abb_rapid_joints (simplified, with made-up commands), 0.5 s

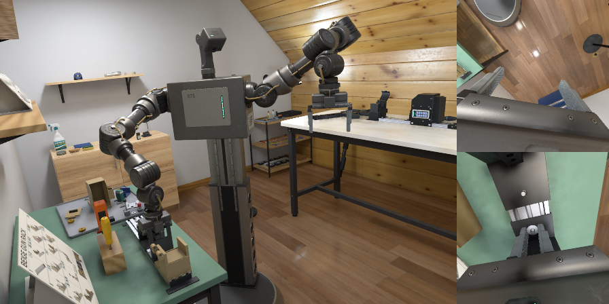R joints 78 8 -112 72 -63 -4 108, 540 -101 900, 0 0 -100, -73 68 0, 21. L joints -4 123 9 119 -75 30 128, 353 513 1282, 0 0 -100, 0 100 0, 110. Torso joints 899. Base. Camera 1465 471 1527, -92 -27 -27, -25 96 -9
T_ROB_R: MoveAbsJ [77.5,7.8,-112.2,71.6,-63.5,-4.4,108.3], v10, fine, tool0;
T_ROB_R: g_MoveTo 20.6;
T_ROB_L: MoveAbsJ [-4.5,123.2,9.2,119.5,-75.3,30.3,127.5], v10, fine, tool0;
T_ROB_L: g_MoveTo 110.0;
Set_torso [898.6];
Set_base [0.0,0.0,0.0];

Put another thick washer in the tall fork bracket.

T_ROB_R: MoveAbsJ [76.6,7.4,-112.6,70.1,-62.8,-4.6,107.4], v20, fine, tool0;
T_ROB_R: g_MoveTo 12.6;
T_ROB_L: MoveAbsJ [-4.5,123.3,9.2,119.4,-75.2,30.3,127.5], v10, fine, tool0;
